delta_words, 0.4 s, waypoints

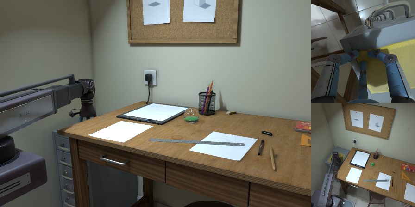R -356 476 1396, 0 100 0, -23 0 97, 25, tips 0 -21 147, 18 10 146, -18 10 146. Camera 1112, 0 23 97, 100 2 0

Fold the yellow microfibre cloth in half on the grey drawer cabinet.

R down 1 tipaway 0 close 8t500507500i496498501m504498501
